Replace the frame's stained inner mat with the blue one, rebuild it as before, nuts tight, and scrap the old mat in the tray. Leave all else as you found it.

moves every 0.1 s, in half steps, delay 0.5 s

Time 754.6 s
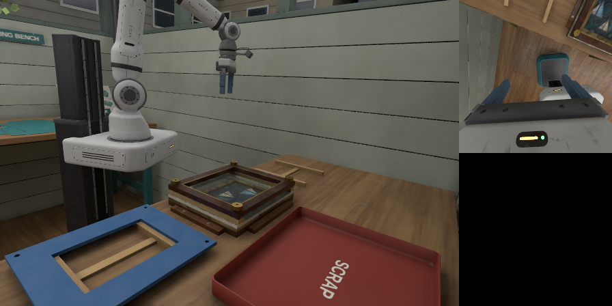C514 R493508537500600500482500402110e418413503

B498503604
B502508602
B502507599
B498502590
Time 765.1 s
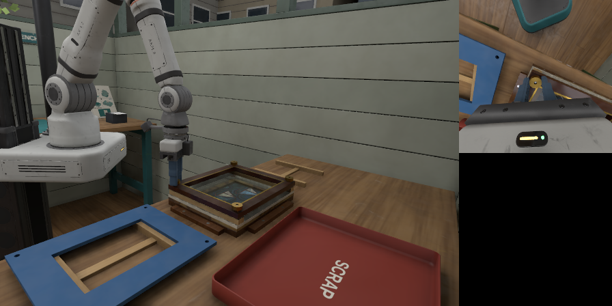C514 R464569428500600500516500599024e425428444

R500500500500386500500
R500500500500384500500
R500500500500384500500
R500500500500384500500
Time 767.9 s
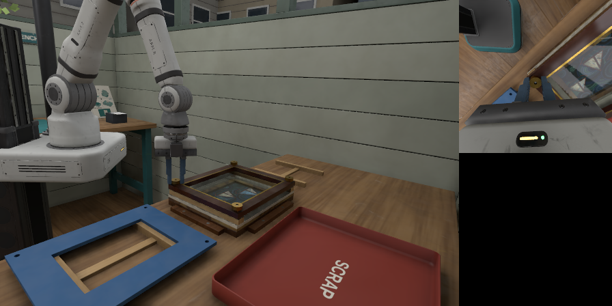C514 R464569428500600500594500534023e425428445

hold
R500500500500550500510
R500500500500600500508
R500500500500622500500
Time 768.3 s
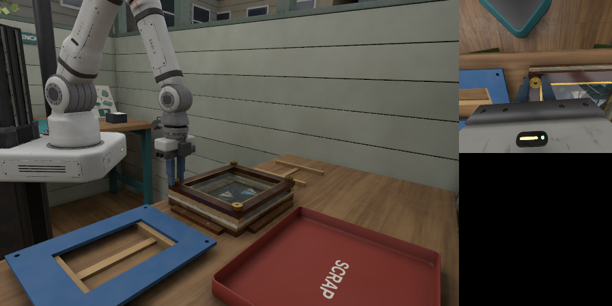C514 R464569428500600500557500582023e425428445

R500500500500622500500
R500500500500624500500
R500500500500624500500
R500500502500624500500
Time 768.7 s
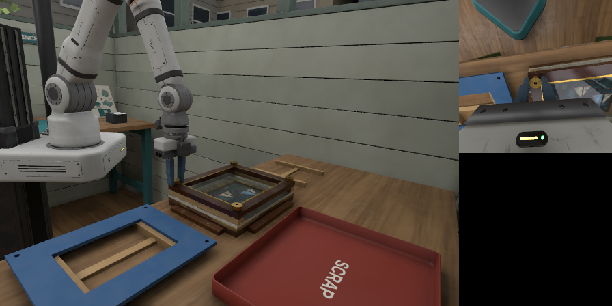C514 R464569428500600500582500558029e425428445

R500500502500624500500
R500500500500624500500
R500498498500622500500
R500498500502622500500
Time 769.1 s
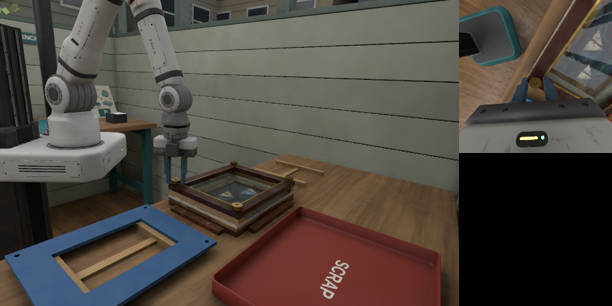C514 R464569428500600500596500473031e425428445

R500500500502624498500
R500500500500624500500
R500500500500624500500
R500500500500624500500
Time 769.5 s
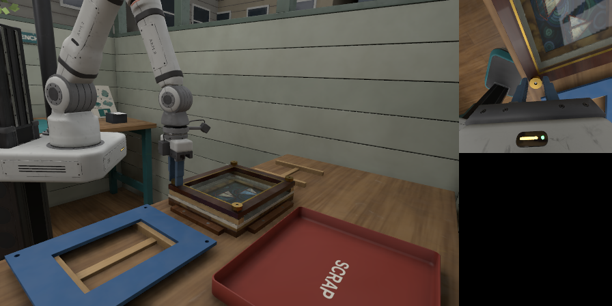C514 R464569428500600500539500408031e425428445

R498500500500624500500
R500500500500624500500
R500500500502624500500
R500500500502622498500
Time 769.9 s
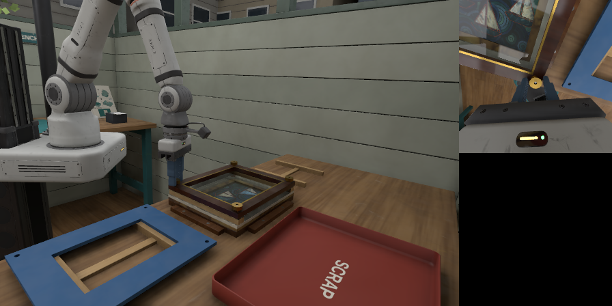C514 R464569429500600500452500412031e425428445

R500500500500624498500
R500500500500624500500
R500500500500624500500
R500500500500622500500
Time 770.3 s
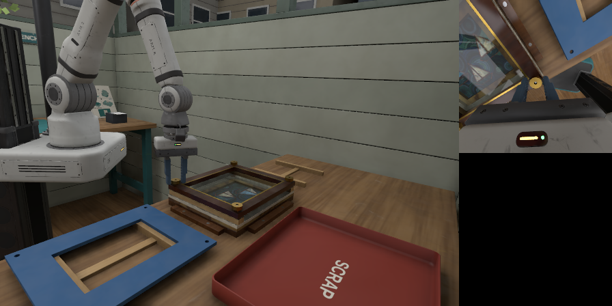C514 R464569429500600500402500483031e425428445

R500498500500606500489
R500498500500524500500
R500500500500434500500
R500500500500386500500
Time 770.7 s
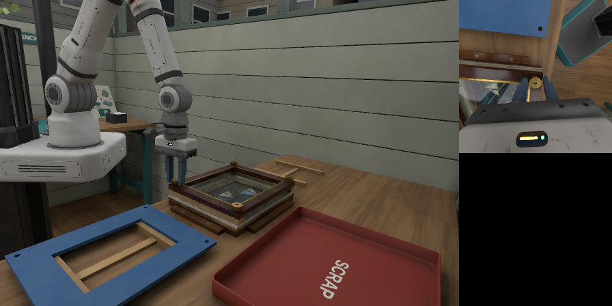C514 R464569429500600500418500557031e425428445

R500500500500378500500
R500500500500376500494
R500500500500376500500
R500500500500376500500
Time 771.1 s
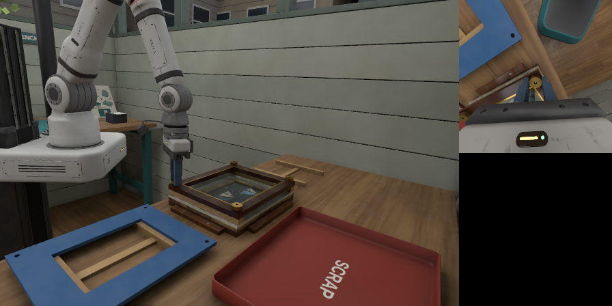C514 R464569429500600500440500580025e425428445

R500500500498376500500
R500500500498376500500
R500500500500376500500
R502500500500376500500
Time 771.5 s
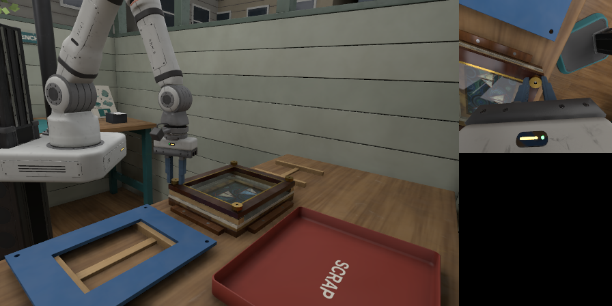C514 R464569429500600500401500514025e425428445

R502500500500376500500
R502500500498376500500
R502500500498376500500
R502500500500376500500
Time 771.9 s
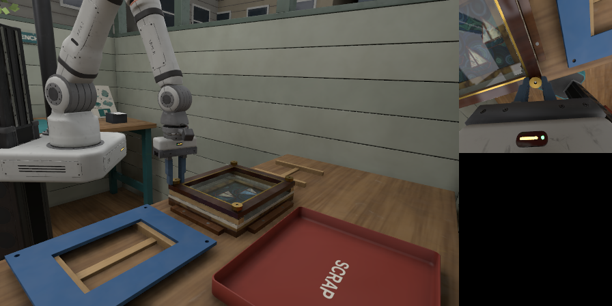C514 R464569429500600500435500424025e425427445

R502500500500378500500
R502500502500378500500
R502500502498376500500
R502500502500376500500
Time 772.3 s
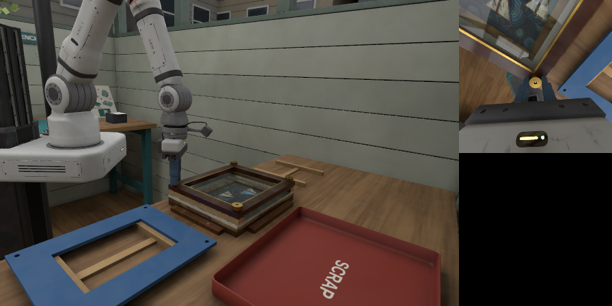C514 R464569428500600500508500400025e425428445

R500500502500376500500
R500500502500376500500
R500500500500376500500
R500500500500376500500
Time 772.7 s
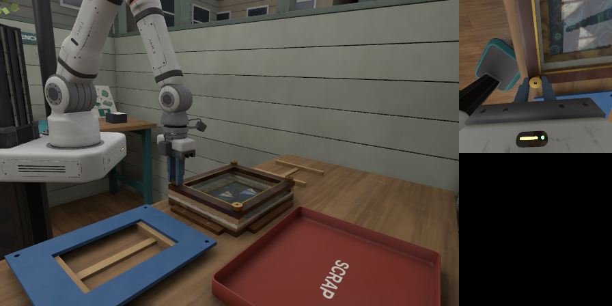C514 R464569428499600500582501443025e425428445

R500500500500384500500
R500500500500426500500
R500500500500472500500
hold
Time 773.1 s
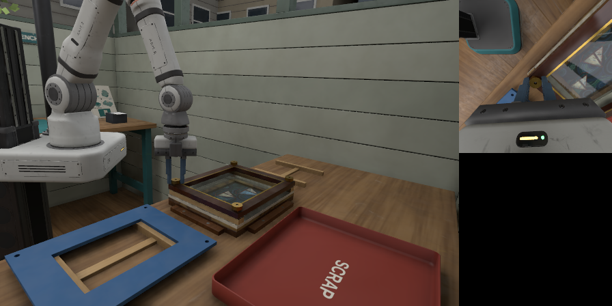C514 R464569428500600500592501540025e425428445

hold
R500500500500550500510
R500500500500600500506
R500500500500622500500
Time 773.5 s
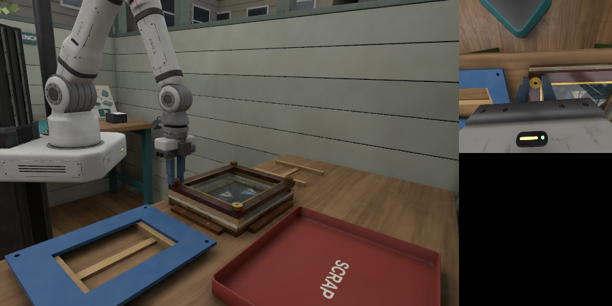C514 R464569428500600500557500582025e425427445

R500500500500622500500
R500500500500622498500
R500500500500624498500
R500500502502624500500
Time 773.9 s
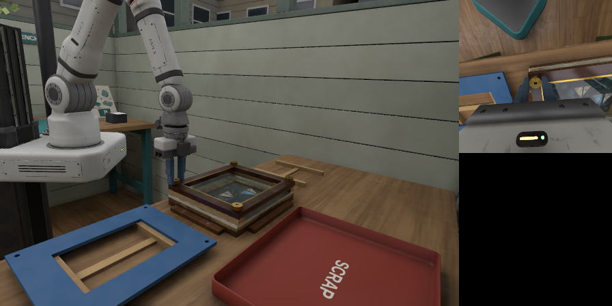C514 R464569428500600500575500566026e425427445

R500500500502624500500
R500500500500624500500
R500500500500624500500
R500500500500622500500
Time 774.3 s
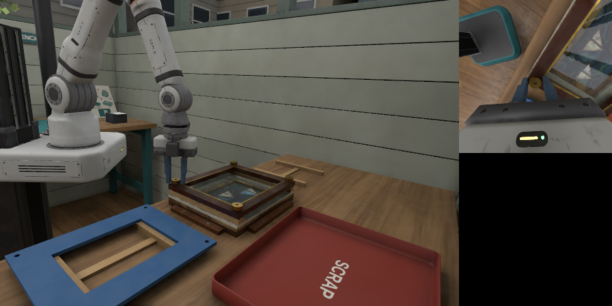C514 R464569428500600500596500473031e425427445

R500500500502624500500
R500500500502624500500
R500500500500624500500
R500500500500622500500
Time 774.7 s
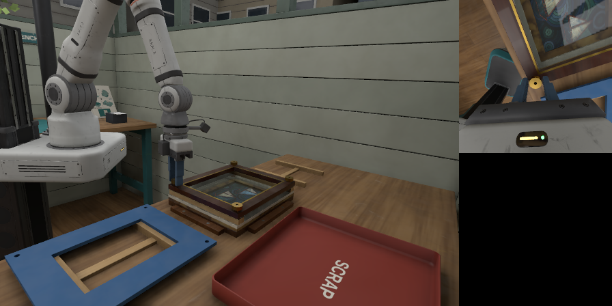C514 R464569429500600500539500408031e425428445

R500500500500624500500
R498500500500624500500
R500500500500624500500
R500500500500624498500
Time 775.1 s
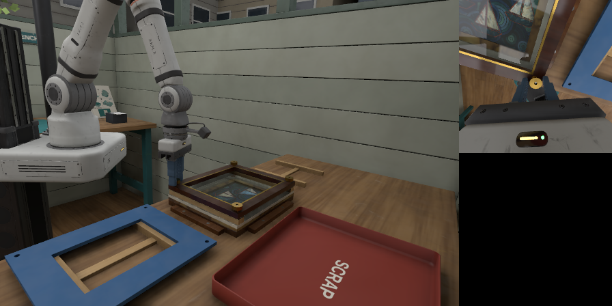C514 R464569428500600500462500407031e425428444

R500500500500624498500
R500498500502622500500
R500498500502622500500
R500500500500624500500
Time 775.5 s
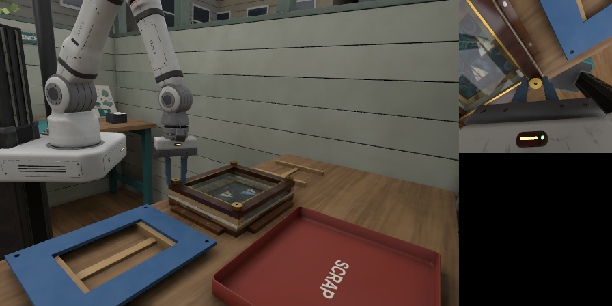C514 R464569428500600500402500482031e425428445

R498500500500608500489
R500500500500524500500
R500500500500434500500
R500500500500386500500
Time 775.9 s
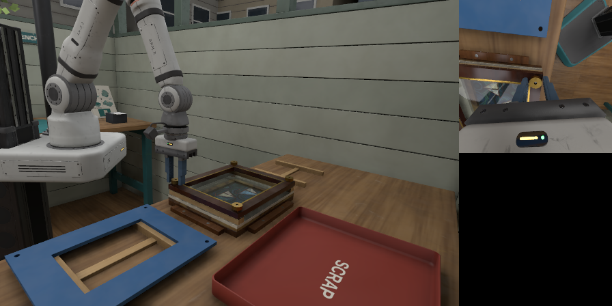C514 R464569428500600500425500566031e425428445

R500500500500376500500
R500500500500376500500
R500500500500376500500
R500500500500376500500
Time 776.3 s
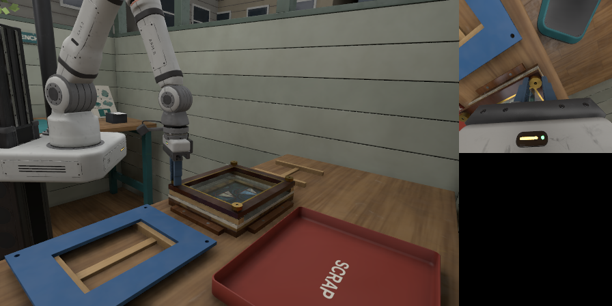C514 R464569428500600500440500580025e425428445

R500500500500376500500
R500500500500376500500
R500500500500376500500
R500500500500376500500
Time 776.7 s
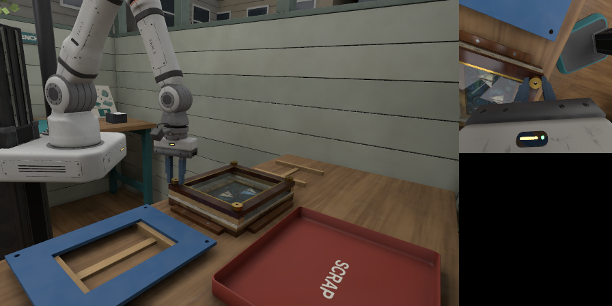C514 R464569428500600500400500503025e425428444

R500500500500376498500
R500500500500378498500
R500500500498378500500
R500500500498376500500
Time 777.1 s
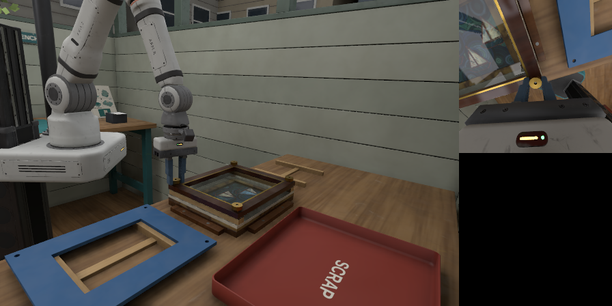C514 R464569428500600500435500424025e425428444

R500500500500376500500
R500500500500376500500
R500500500498376500500
R500500500498376500500
